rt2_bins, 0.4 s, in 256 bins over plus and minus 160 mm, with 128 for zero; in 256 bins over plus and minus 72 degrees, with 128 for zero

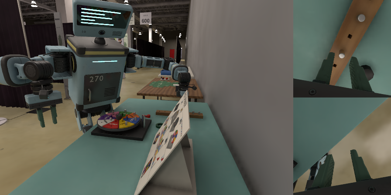R 419 -393 169, 0 0 -100, 13 -99 0, 32. L 468 411 70, 0 0 -100, 76 -65 0, 30. Base. Camera 1121 -467 433, -74 62 -27, 64 77 0

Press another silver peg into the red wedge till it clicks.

0 128 128 128 128 128 128 180 128 128 108 128 128 128 186 128 128 128
